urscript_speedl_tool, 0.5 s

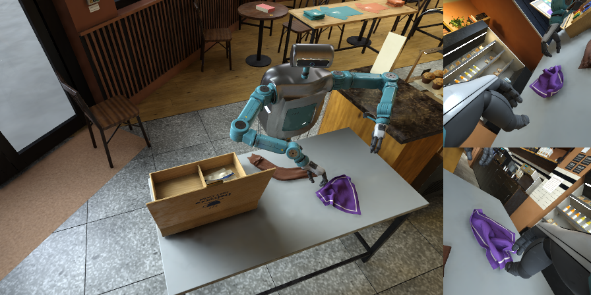R 468 1075 827, 22 96 -14, 82 -26 -51, 27, tips 15 26 124, 21 68 125, 4 68 125. L 789 1010 994, -12 94 -32, 32 34 88, 30, tips 15 -25 124, 21 -69 126, 4 -69 125. Base. Camera 1162, -1 70 71, 100 2 0

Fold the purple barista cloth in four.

speedl(in_tool([0.000, 0.000, 0.000, 0.00, 0.00, 0.00]), a=5) # right
rq_move(184) # right
set_thumb([0.000, 0.000, 0.000]) # right
set_index([0.000, 0.000, 0.000]) # right
set_middle([0.000, 0.000, 0.000]) # right
speedl(in_tool([0.020, -0.025, 0.027, -0.08, 0.00, 0.01]), a=5) # left
rq_move(136) # left
set_thumb([0.001, 0.017, 0.000]) # left
set_index([0.000, -0.017, 0.000]) # left
set_middle([0.000, -0.016, 0.000]) # left
set_base([0.000, 0.000, 0.000])
